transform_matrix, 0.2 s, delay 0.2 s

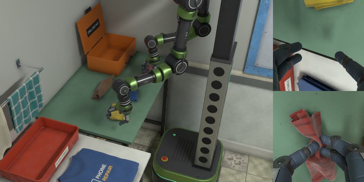R 373 -58 56, 39 -3 -92, 92 -7 39, 0, tips 0 -7 143, 12 10 146, -12 8 145. L 364 510 92, 46 0 -89, -89 0 -46, 59, tips 0 38 145, 12 -37 147, -12 -38 147. Base. Camera -241 1843 1401, 27 -75 -60, -94 -35 1
right matrix: 0.073 0.919 0.387 0.373 0.997 -0.067 -0.030 -0.058 -0.002 0.388 -0.922 0.056; gripper: 0.000; thumb: 0.000 -0.007 0.143; index: 0.012 0.010 0.146; middle: -0.012 0.008 0.145
left matrix: 0.003 -0.890 0.456 0.364 -1.000 -0.003 0.001 0.510 0.001 -0.456 -0.890 0.092; gripper: 0.059; thumb: 0.000 0.038 0.145; index: 0.012 -0.037 0.147; middle: -0.012 -0.038 0.147
base: 0.000 0.000 0.000

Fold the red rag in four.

right matrix: 0.032 0.919 0.392 0.346 0.999 -0.029 -0.014 -0.048 -0.002 0.392 -0.920 0.049; thumb: 0.000 0.002 0.139; index: 0.012 0.000 0.142; middle: -0.012 0.001 0.142
left thumb: 0.000 0.039 0.145; index: 0.012 -0.038 0.147
